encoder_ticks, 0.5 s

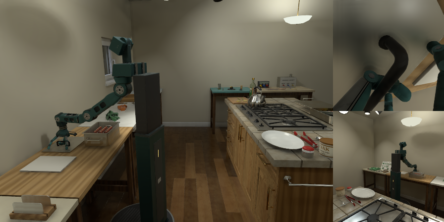R joints -11 49 42 -10 -90 -97, 596 157 4, -15 48 -87, -27 82 50, 112, tips 0 26 106, 72 41 152, -72 42 152. Torso joints 692. Base. Camera -842 1285 685, 41 -88 -24, -91 -41 -3
1922,2604,2529,1936,1026,943,112,0,26,106,72,41,152,-72,42,152,692,0,0,2048

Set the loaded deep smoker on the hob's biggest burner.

1905,2590,2655,1889,920,933,112,0,27,96,72,41,152,-72,42,152,692,0,0,2048
